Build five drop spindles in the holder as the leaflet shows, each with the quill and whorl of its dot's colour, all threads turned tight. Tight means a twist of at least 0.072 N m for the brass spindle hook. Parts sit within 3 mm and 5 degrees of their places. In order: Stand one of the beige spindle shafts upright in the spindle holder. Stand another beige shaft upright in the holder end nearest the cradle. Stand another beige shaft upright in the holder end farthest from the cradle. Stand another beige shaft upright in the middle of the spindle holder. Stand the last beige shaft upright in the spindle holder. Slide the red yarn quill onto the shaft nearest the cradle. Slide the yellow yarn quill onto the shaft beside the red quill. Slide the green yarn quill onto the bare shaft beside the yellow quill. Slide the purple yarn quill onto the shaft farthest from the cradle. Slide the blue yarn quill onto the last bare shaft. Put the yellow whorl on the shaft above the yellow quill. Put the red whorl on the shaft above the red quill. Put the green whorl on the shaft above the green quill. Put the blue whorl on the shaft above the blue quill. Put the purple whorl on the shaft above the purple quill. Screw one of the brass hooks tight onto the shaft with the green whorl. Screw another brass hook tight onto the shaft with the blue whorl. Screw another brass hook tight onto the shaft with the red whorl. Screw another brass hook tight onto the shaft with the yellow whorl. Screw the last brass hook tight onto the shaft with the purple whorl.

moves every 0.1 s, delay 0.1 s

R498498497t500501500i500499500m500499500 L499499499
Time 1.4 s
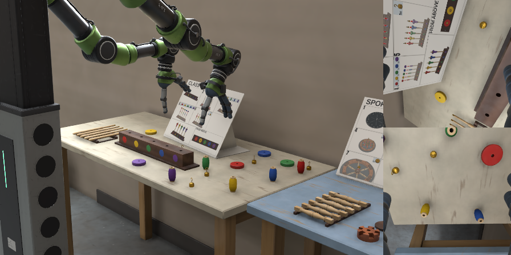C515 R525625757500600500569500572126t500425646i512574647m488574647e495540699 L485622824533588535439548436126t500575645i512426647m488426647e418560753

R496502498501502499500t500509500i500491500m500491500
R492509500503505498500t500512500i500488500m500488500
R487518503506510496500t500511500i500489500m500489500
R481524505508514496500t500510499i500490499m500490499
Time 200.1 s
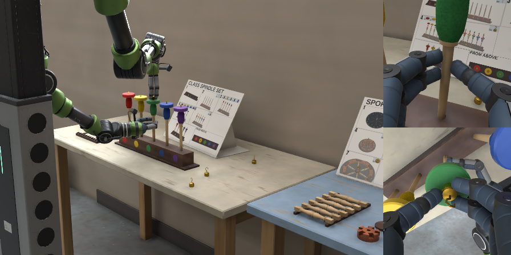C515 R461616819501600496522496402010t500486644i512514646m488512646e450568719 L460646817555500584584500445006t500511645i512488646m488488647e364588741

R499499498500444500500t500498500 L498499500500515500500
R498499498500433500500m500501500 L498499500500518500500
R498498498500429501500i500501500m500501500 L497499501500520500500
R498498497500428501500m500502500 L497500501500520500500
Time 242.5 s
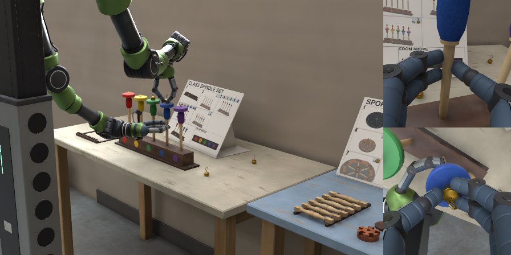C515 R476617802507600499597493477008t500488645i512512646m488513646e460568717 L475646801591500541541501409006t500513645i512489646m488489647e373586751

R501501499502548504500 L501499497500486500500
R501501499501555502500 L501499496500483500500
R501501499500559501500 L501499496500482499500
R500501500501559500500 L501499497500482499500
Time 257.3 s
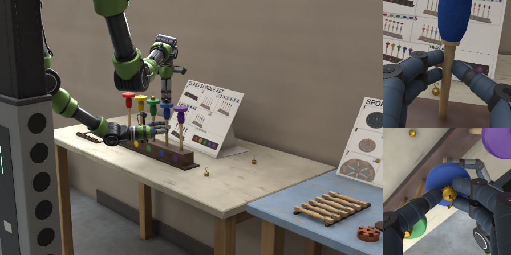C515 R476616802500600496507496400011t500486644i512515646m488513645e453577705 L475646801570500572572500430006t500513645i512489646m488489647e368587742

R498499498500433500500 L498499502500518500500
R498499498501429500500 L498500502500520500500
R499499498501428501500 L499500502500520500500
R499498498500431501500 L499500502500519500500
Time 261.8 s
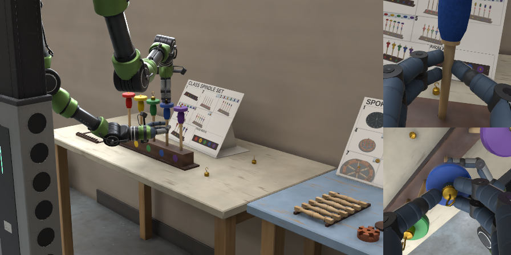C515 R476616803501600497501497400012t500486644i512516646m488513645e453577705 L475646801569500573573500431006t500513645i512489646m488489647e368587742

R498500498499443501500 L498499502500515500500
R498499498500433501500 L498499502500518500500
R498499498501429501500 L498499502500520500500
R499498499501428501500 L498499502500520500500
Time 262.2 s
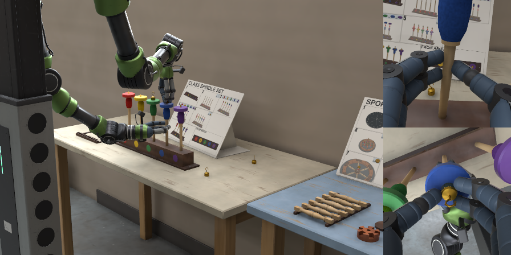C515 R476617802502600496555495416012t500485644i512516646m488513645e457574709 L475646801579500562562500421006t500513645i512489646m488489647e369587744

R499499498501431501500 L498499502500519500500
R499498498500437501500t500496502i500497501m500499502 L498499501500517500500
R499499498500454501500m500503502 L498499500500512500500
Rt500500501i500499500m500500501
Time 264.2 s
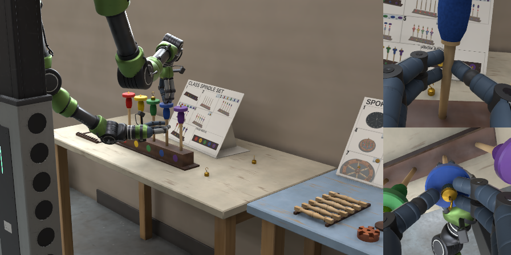C515 R476617802502600496554496416016t500483645i512515646m488515647e457574708 L475646801579499562562500421006t500513645i512489646m488489647e369587744

R498498498500430501500t500500501 L498500502500519500500
R498498498500437501500t500502501i500496500m500496500 L498500501500517500500
R499498498500454501500t500504500 L499499501500512500500
R499499498500476501500t500503499i500498499m500497499
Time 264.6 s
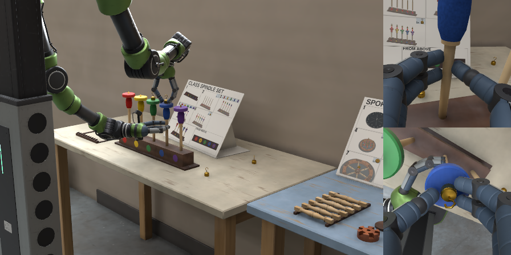C515 R476617802504600499599496484017t500483645i512516646m488516647e461567718 L475646801591499542542500409006t500513645i512489646m488489647e373586750

R500499499500508500500t500503500i500498500m500498500 L500499498500498500500
R500499500500535500500t500504498i500497499m500497499 L500499497500491500500
R500499500500556500500t500509497i500492498m500493498 L501499496500485500500
R500500500501567500500t500513494i500490496m500489496 L501499496500482500500
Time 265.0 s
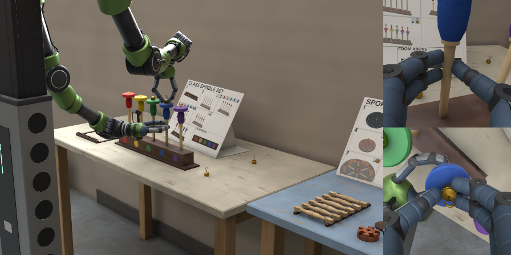C515 R476617802504600499599496489011t500486645i512513646m488513647e461566719 L475646801591499541541500409006t500513645i512489646m488489647e373586751

R501499500501571500500t500511495 L501499496500480500500
R501499500501572500500m500489496 L501499497500480500500
R501499500501569500500t500509496i500492497m500490496 L501499497500481500500
R501499500501563500500t500507497i500494498m500492497 L501500497500483500500
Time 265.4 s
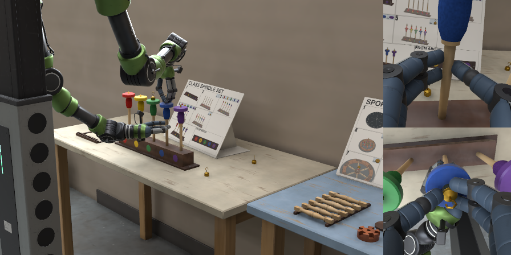C515 R476617802502600496560496420007t500488644i512511646m488512646e457574709 L475646801580499560560500420006t500513645i512489646m488489647e369587744

R501499500501546499500t500503499i500498499m500498499 L501500498500488501500
R500499500501524499500t500499500i500501500m500501500 L500500498
R499499500501493499500t500498500i500502500m500502500 L499499499500502500500
R498499499500465500500t500497500i500503500m500503500 L498499500501509499500
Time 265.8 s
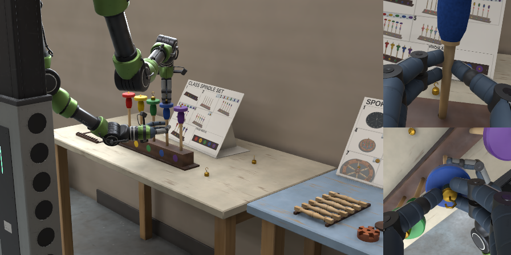C515 R476617802500600496504496400009t500487644i512512646m488514647e453577705 L475646801569500572572500431006t500513645i512489646m488489647e368587742

R498499498500444500500t500498500 L498499501501515499500
R498499498500433500500 L498499502500518500500
R498499498501429500500i500501500m500501500 L498499502500520501500
R498498498501428501500t500499500i500502500m500501500 L498500502500520501500
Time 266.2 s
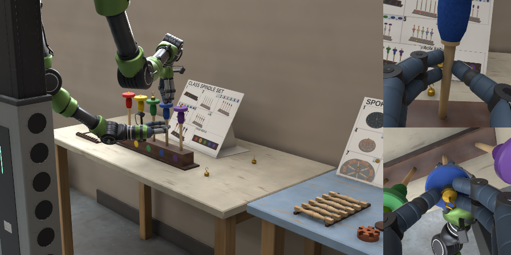C515 R476617802502600496555495416014t500484644i512515646m488516647e457574709 L475646801579499562562500421006t500513645i512489646m488489647e369587744

R498498498500431501500 L498500501500519500500
R498498498500437501500t500502501i500497501m500496500 L498500501500517500500
R499499498500454501500 L499499501500512500500
Rt500503501m500496500
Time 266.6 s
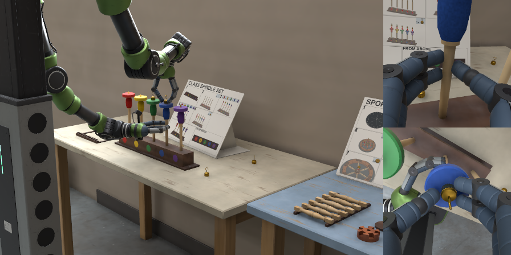C515 R476617802504600499599496484016t500483645i512516646m488516647e461567718 L475646801591499542542500409006t500513645i512489646m488489647e372586750

R500499499500508500500t500502499i500498499m500498499 L500499498500498500500
R500499500500535500500t500506497i500495497m500495498 L500499497500491500500
R500499500500556500500t500510495i500492496m500492497 L501499496500485500500
R500499500500566500500t500510496i500492497m500492497 L501499496500482500500
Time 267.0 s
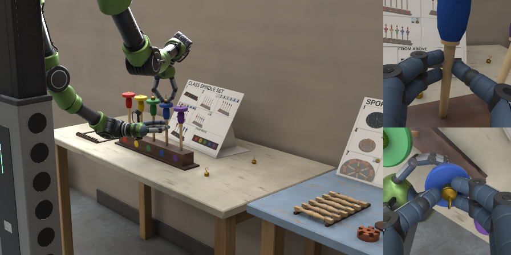C515 R476617802504600499599496489010t500486645i512513646m488513646e461566719 L475646801591499541541500409006t500513645i512489646m488489647e373586750

R501499500500571500500t500510496i500492497m500491497 L501499496500480500500
R501499500501572500500t500511496i500491497 L501499497500480500500
R501499500501570500500 L501499497500481500500
R501499500501563500500t500508497i500493498m500493498 L501500497500483500500
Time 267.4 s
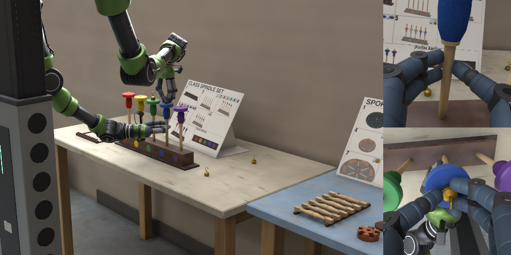C515 R476617802502600496560495420007t500487644i512512646m488512646e457574710 L475646801580500560560500420006t500513645i512489646m488489647e369587744

R500499500501546500500t500503499i500498499m500498499 L500500497500488500500
R499499500501527499500t500499500i500501500m500501500 L500500498500493500500
R499499500501512499500t500498500i500502500m500502500
Rt500497500i500502500m500502500
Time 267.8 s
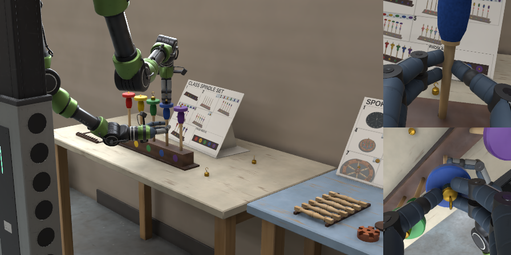C515 R476617802499600496503496400009t500487644i512513646m488513646e453577705 L475646800569500572572500431006t500513645i512489646m488489647e368587742

hold
Rm500501499
Rt500501499i500501499
R500499499500497500500
R499499498500480500500t500501500 L499499500500505500500
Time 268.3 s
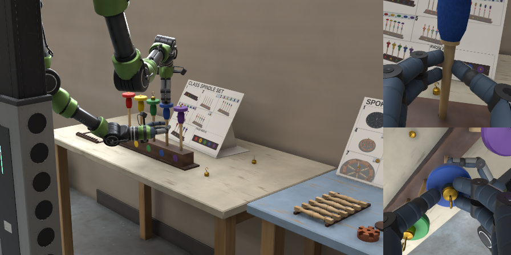C515 R476617803500600497500497400014t500484644i512515646m488515646e453577705 L475646801569500573573500431006t500513645i512489646m488489647e368587742

R499499498500461500500 L499499500501510500500
R498500498500443500500i500499500 L498499501500515500500
R498499499500434500500t500499500i500500501m500501500 L498499501500518500500
R498499498500429501500 L498499502500520500500
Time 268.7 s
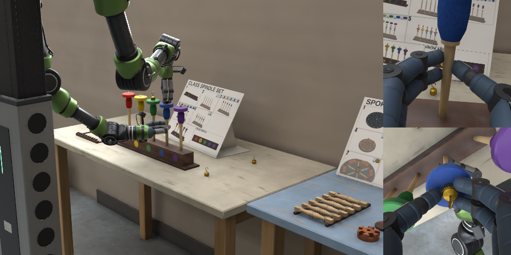C515 R476617802502600496536496407013t500485644i512516645m488515646e455576707 L475646801575499566566500425006t500513645i512489646m488489647e368587743

R499498498500428501500t500498501m500501501 L498500502500520500500
R499499498500430501500i500501500m500501501 L498500502500519500500
R499499498500437501500t500501501i500496500m500498501 L498500501500517500500
R499499498500454501500t500499500i500499500m500499500 L498499500500512500500
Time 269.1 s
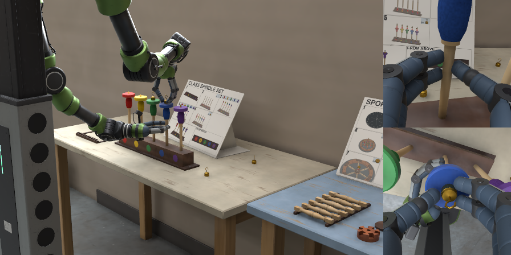C515 R476617802504600498594496466016t500483645i512516646m488517646e460569716 L475646801588499547547500412006t500513645i512489646m488489647e371586748

Rt500504499i500496499m500497499
R499499499500507500500t500509497i500493498m500493498 L500499498500498500500
R500499499500535500500t500514494i500490496m500490496 L501499497500491500500
R500499499500556500500t500512495 L501499496500485500500
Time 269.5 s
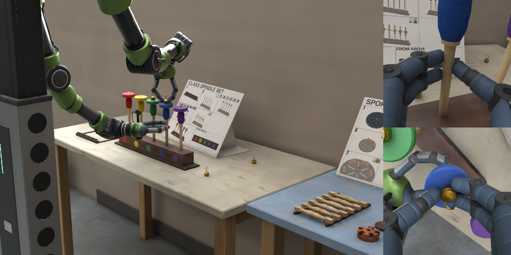C515 R476617802503600500600497502011t500486645i512512646m488514646e462565721 L475646801593499538538500407006t500513645i512489646m488489647e374586752

R501499500501567500500i500492497m500490496 L501499496501482500500
R501498500501571500500 L501499496501480500500
R501499501501572500500 L501499497500480500500
R501499501501569500500 L501499497500481500500
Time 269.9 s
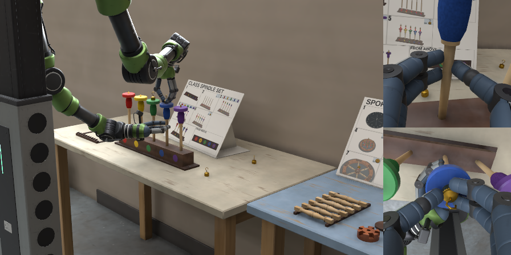C515 R476617802503600497576496435007t500488644i512511645m488513646e459572712 L475646801583499555555500417006t500513645i512489646m488489647e370587745

R500499501501563500500t500507497i500494498m500492497 L501500497500483500500t500488495i500510496
R500499500501546500500t500502499i500498499m500497499 L500500498500488500500
Rt500499500i500501500m500501500
R499499499501493499500t500498500i500502500m500502500 L499499499500502500500
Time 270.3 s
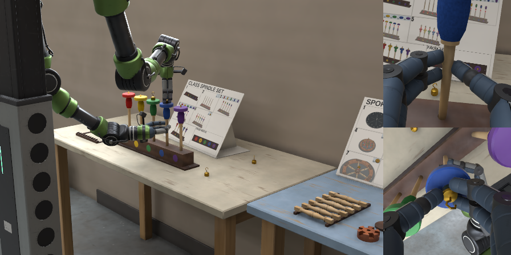C515 R476617802500600496511496401008t500487644i512511645m488513646e454576705 L475646801570499571571500430006t500513645i512489646m488489647e368587742

R498499498500465499500i500502500 L499499500500509500500
R498499498500444500500 L498499501500515500500
R498499498500433500500 L498499501500518500500
R498499499500429501500 L498500502500520500500
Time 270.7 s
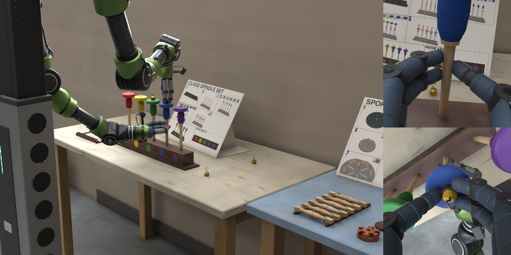C515 R476617802502600496536496407012t500485644i512513646m488515646e455575707 L475646801575499566566500425006t500513645i512489646m488489647e368587743

R498498498500428501500 L498500502500520500500
R498498498500431501500 L498500502500519500500
R498498498501437501500t500497502i500499501m500497501 L498499501500517501500
R499499498500454501500t500500501m500499500 L499499500500512501500
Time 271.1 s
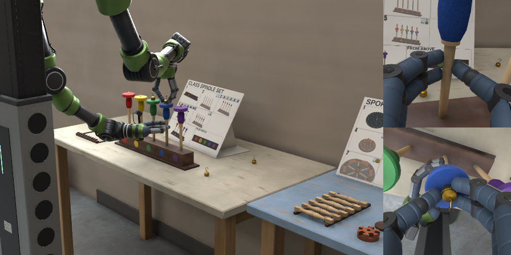C515 R476617802504600498594496466012t500485644i512514646m488515646e460569716 L475646801589499547547500411006t500513645i512489646m488489647e371586748

Rt500506498i500496498m500495498 L499499500
R500499499500507500500t500513495i500491496m500491496 L500499498500498500500
R500499500500535500500t500513495i500490497m500491497 L501499498500491500500
R500499500500556500500t500511496i500492497m500491497 L501499496500485500500
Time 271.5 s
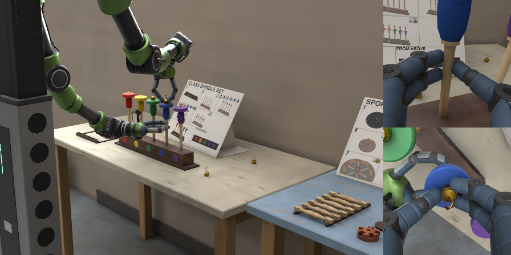C515 R475617802504600500600496502009t500486644i512511645m488513645e462565721 L475646801593500538538500407006t500513645i512489646m488489647e373586751

R500499499500567500500t500509496 L500499496500482500500
R501499499501571500500i500491497m500490497 L500499496501480500500
R501499500501572500500t500510496 L501499496500480500500
R501499501501569500500i500492497 L501499497500481500500
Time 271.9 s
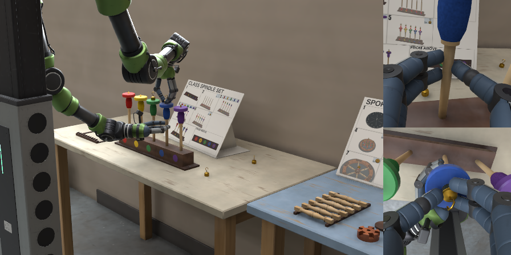C515 R476617802503600497576496435007t500487644i512511645m488512646e459572712 L475646801584500555555500416006t500513645i512489646m488489647e369587745

R500499501501563500500t500508497i500494498m500493497 L501500497500483500500
R500499500501546500500t500503499i500498499m500498499 L500500498500488500500
R499499500501527500500t500499500i500501500m500501500 L500500498500493500500
R500499499501512499500t500498500i500502500m500502500
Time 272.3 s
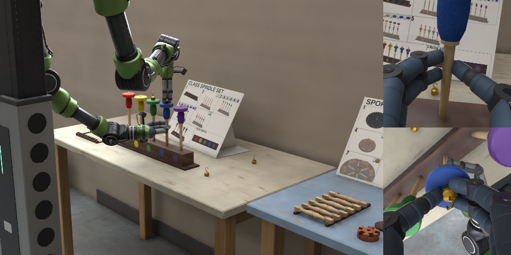C515 R476617802500600496511496401008t500487644i512511646m488513646e454576706 L475646801570500571571500430006t500513645i512489646m488489647e368587742

Rt500498500i500502500
R499499499 L500499498500499500500
R499499499500500500500
Rt500501500
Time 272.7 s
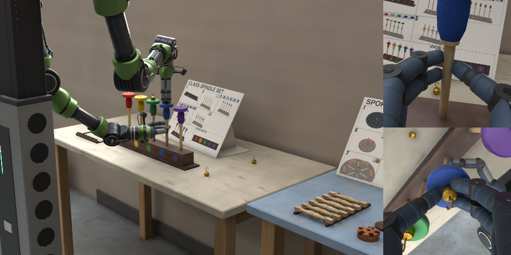C515 R476617803500600497500497400013t500485644i512513646m488515646e453577705 L475646801568500573573500432006t500513645i512489646m488489647e368587742

Ri500500499
R499499499500497500500t500499500i500502499m500502499 Lt500486494i500512495m500512495
R499499499500481500500 Lt500480490i500517492m500517492
R498500498500461500500 Lt500480489
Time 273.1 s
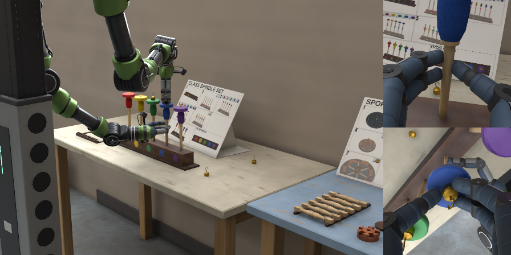C515 R476617803500600497502497400014t500485644i512515645m488516646e453577705 L475646800568500573573500432006t500512645i512489646m488489647e368587742

R498500498500443500500i500501500 Lt500480489m500518492
R498499498500433500500t500499500 Li500518492
R498499498500429501500i500502501m500501501 Lt500479489i500519491m500519491
R498498498500428501500t500498501i500503501 L499500500t500478489m500520491
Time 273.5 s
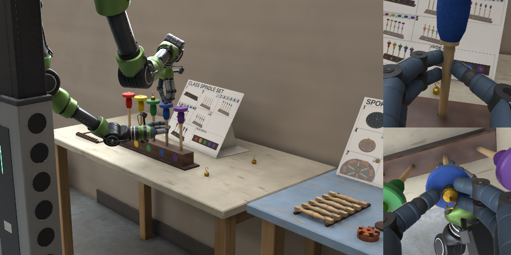C515 R476617802503600497563496423016t500483644i512516645m488517645e456574708 L475646800568500573573500432005t500512644i512489646m488489647e368587742

R498499498500431501500t500497501m500502501
R498498498501437501500 Li500520491
R498498498500454501500
R499498498500473501500t500499500
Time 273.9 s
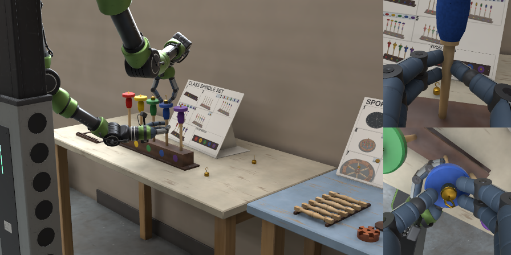C515 R475617802504600500600496492021t500481645i512518646m488519646e461567718 L475646801568500573573500432005t500512644i512489646m488489647e368587742

R499499499500488500500t500499500
R500499499500496500500
hold
Lt500479489i500519491m500519491
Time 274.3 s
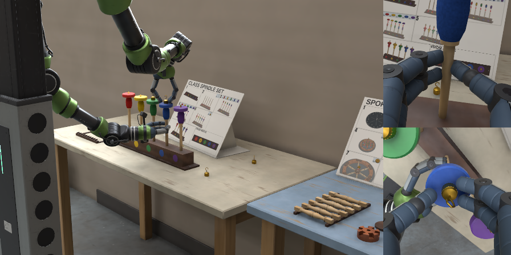C515 R475617802503600500600497509022t500480645i512518646m488519646e462564721 L475646800568500573573500432005t500512644i512489646m488489647e368587742

hold
Rt500503500i500497500m500496500
R499500499t500504500i500496500
R499500499500501500500t500504500m500495500
R499500499500504500500t500504500i500496500m500495500
R499500499500510500500t500504500i500496500m500495500
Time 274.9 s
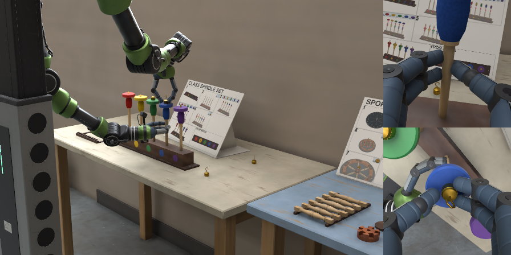C515 R475617802503600500600497508015t500483645i512515646m488515646e462564721 L475646800568500573573500432005t500512644i512489646m488489647e368587742

R499500499500520500500t500504500m500501500
R500500499500530500500t500501500i500501500m500499500
R500499500500539500500t500505498i500497499m500495498
R500499500500545500500t500509496i500493497m500490496
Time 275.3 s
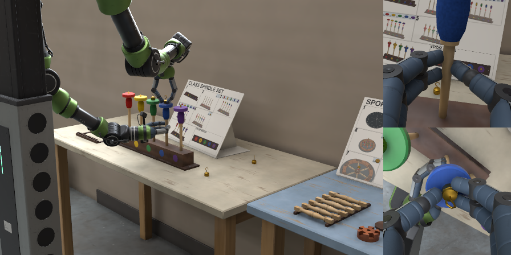C515 R475617802503600499598497482011t500486645i512514646m488514647e461566719 L475646800568500573573500432005t500512644i512489646m488489647e368587742

R500499500501548500500t500507497i500494498m500492497
R500499500501548500500t500508497i500494498m500492497
R500499500501548500500m500492497
R500499500500548500500
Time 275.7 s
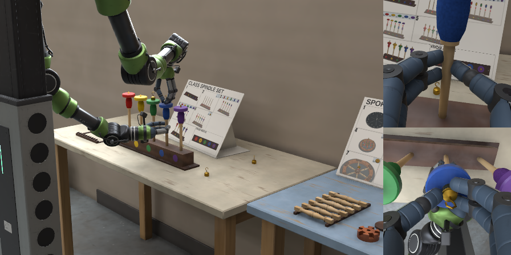C515 R475617802502600497574497432008t500487645i512512646m488513646e459572712 L475646800568500573573500432005t500512644i512489646m488489647e368587742

R501499500500549500500
R501498500500548500500t500507497
R501498500501542499500t500508497m500491497
R500498500501534499500t500507497i500496498
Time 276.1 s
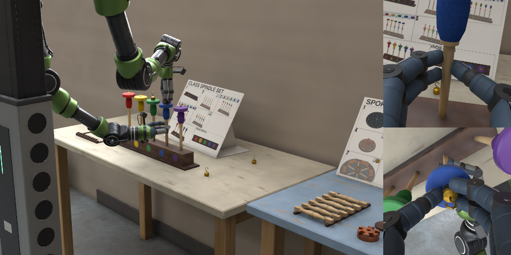C515 R476617802500600496524496403007t500488645i512511646m488513646e455576706 L475646800568500573573500432005t500511644i512489646m488489647e368587742

R499499499501521499500t500508496 Lt500480490m500520490
R499499499500511500500t500507497i500498499m500490496
Ri500498499m500489496
Rt500509496i500497499m500488495
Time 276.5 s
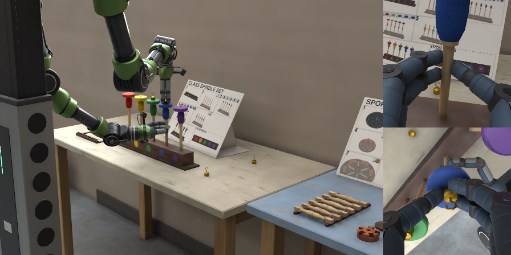C515 R476617802500600497500497400007t500488644i512510645m488514647e453577705 L475646800568500573573500432005t500511644i512489646m488489647e368587742

Rt500510495i500496498m500486494
Rt500508497m500489496 L500499499
Rt500503499i500499500m500496499
Rt500499500i500501500m500501500
Rt500498500i500503500m500502500
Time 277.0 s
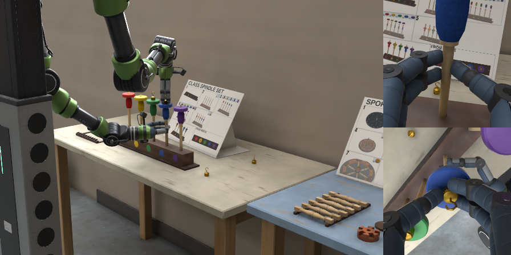C515 R476617803500600496500496400007t500488644i512510645m488514647e453577705 L475646800568500573573500432005t500511644i512489646m488489647e368587742

Rt500497500i500504500m500503500
hold
hold
hold
R500499499500496500500 Li500521489m500521489
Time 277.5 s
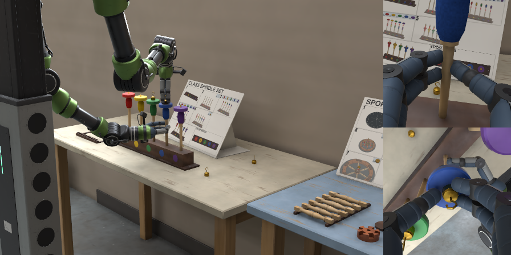C515 R476617803500600497499497400014t500484644i512514645m488518647e453577705 L475646800568500573573500432005t500511644i512489646m488489647e368587742

R498499499501479500500
R497499499501461500500t500502501i500503501m500494499 Lt500479489i500522489m500522488
R496498499501452500500m500493499
R497498499501456500500t500503501
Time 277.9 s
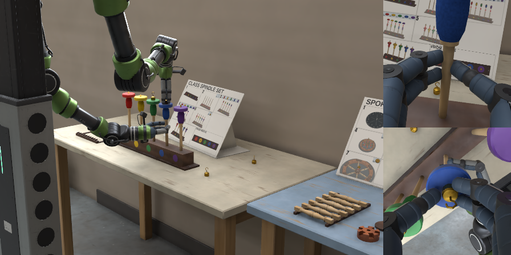C515 R475617802501600497520497402014t500485645i512514645m488517647e454576705 L475646800568500573573500432005t500511644i512489646m488489647e368587742

R498498499t500499500m500499499
R499499499500494500500t500508496i500493498m500494497
R500499499500518500500t500514493i500488496m500490495
R501499499500536500500m500490496
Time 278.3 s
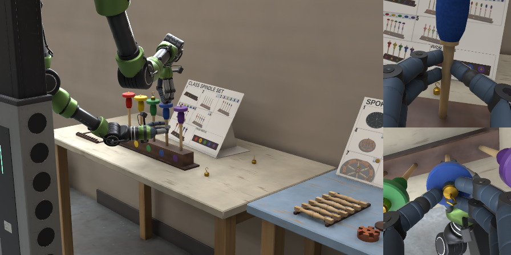C515 R475617802502600498554497416011t500487645i512517646m488512646e456575708 L475646801568500573573500432005t500511644i512489646m488489646e368587742

R501499499500544500500t500513494i500486495m500490496
R501499500501542500500t500510496i500489496m500493498
R500500500501529500500t500502499i500496499m500499500
Rt500497501i500501500m500504501
